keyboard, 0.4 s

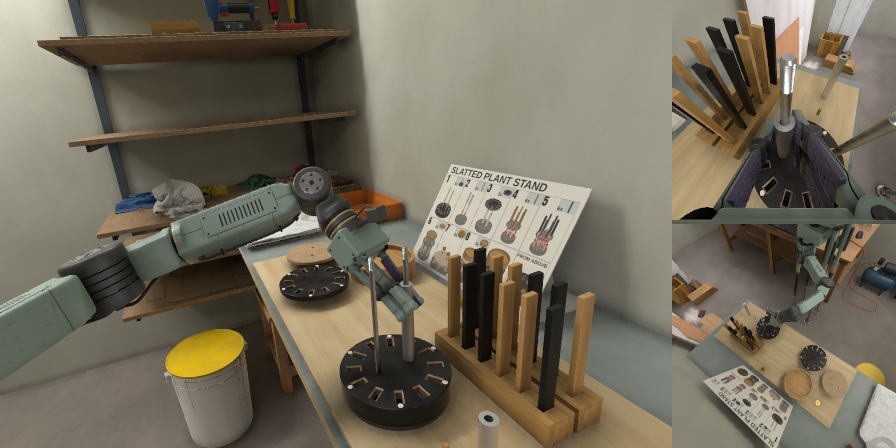R 83 307 524, 56 64 -53, -68 -1 -74, 19. Base. Camera 1272, -3 31 95, 100 9 0

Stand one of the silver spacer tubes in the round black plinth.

> f3 z13
